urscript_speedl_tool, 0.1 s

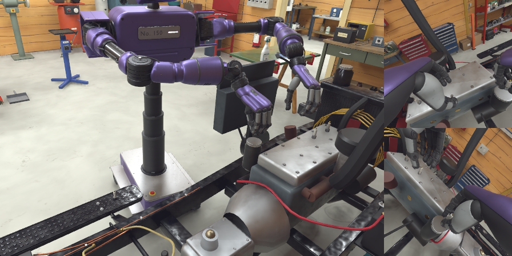R 377 721 1364, 6 100 -3, 80 -7 -59, 10, tips 26 60 218, 36 95 219, 7 97 219, -22 91 213, -48 94 191. L 602 644 1468, -22 95 -21, -61 3 79, 66, tips 26 -36 218, 37 -128 220, 7 -127 219, -22 -129 213, -48 -132 191. Camera 1677, 2 47 88, 100 -5 0

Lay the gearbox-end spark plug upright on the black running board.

speedl(in_tool([-0.073, -0.048, -0.015, -0.17, -0.04, 0.08]), a=5) # right
rq_move(254) # right
set_thumb([0.000, 0.000, 0.000]) # right
set_index([0.000, 0.000, 0.000]) # right
set_middle([0.000, 0.000, 0.000]) # right
set_ring([0.000, 0.000, 0.000]) # right
set_little([0.000, 0.000, 0.000]) # right
speedl(in_tool([0.000, 0.000, 0.000, 0.00, 0.00, 0.00]), a=5) # left
rq_move(155) # left
set_thumb([0.000, 0.000, 0.000]) # left
set_index([0.000, 0.000, 0.000]) # left
set_middle([0.000, 0.000, 0.000]) # left
set_ring([0.000, 0.000, 0.000]) # left
set_little([0.000, 0.000, 0.000]) # left
